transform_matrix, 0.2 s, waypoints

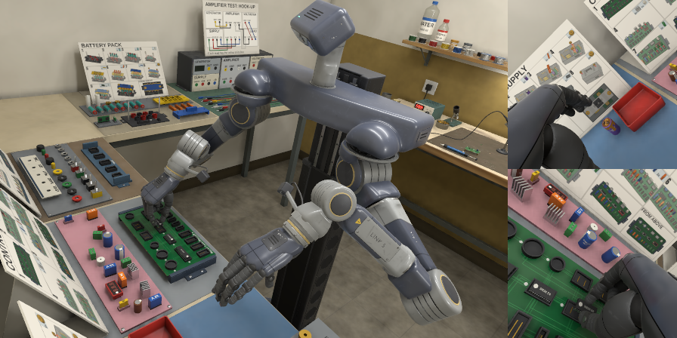R 395 -185 55, -2 0 -100, 100 -2 -2, 2, tips 15 34 125, 16 59 126, 7 44 65, -10 41 57, -22 41 52. L 440 235 192, 19 -4 -98, -96 20 -20, 96, tips 15 12 123, 21 -106 124, 4 -106 125, -13 -107 122, -28 -104 102. Base. Camera 832 599 741, -62 -62 -48, -75 64 14
right matrix: 0.015 1.000 -0.025 0.395 1.000 -0.015 -0.003 -0.185 -0.003 -0.025 -1.000 0.055; gripper: 0.002; thumb: 0.015 0.034 0.125; index: 0.016 0.059 0.126; middle: 0.007 0.044 0.065; ring: -0.010 0.041 0.057; little: -0.022 0.041 0.052
left matrix: -0.202 -0.960 0.192 0.440 -0.979 0.198 -0.040 0.235 0.001 -0.196 -0.981 0.192; gripper: 0.096; thumb: 0.015 0.012 0.123; index: 0.021 -0.106 0.124; middle: 0.004 -0.106 0.125; ring: -0.013 -0.107 0.122; little: -0.028 -0.104 0.102
base: 0.000 0.000 0.000

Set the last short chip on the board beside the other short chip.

right matrix: 0.010 0.999 -0.031 0.391 1.000 -0.010 -0.002 -0.182 -0.002 -0.031 -1.000 0.049; gripper: 0.000; thumb: 0.016 0.043 0.122; index: 0.017 0.050 0.123; middle: 0.007 0.045 0.064; ring: -0.011 0.042 0.057; little: -0.021 0.041 0.052
left matrix: -0.202 -0.958 0.205 0.440 -0.979 0.200 -0.031 0.236 -0.011 -0.207 -0.978 0.191
